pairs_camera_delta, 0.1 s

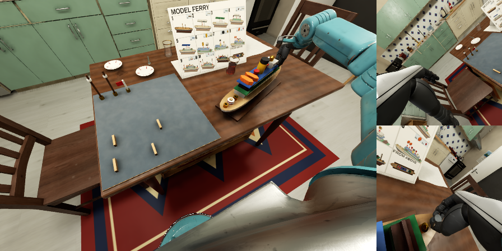R 443 -305 654, 4 55 83, 31 -80 51, 11, tips 15 35 124, 24 60 125, 6 61 125. L -464 11 42, 0 58 81, 43 73 -53, 96, tips 15 12 123, 21 -106 124, 4 -106 125. Base. Head -26 54. Camera 440, 0 -58 -81

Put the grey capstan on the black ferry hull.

R: position x=+0 y=+0 z=+1 rotation rx=-0.2 ry=+0.0 rz=+0.0 grip=-11 thumb thumb_x=+1 thumb_y=+8 thumb_z=-2 index index_x=-1 index_y=-4 index_z=-1 middle middle_x=+0 middle_y=-4 middle_z=-2 | L: position x=+0 y=+0 z=+0 | base forward=+0 left=+0 turn_left=+0.0 | head pan=+0.1 tilt=+0.0
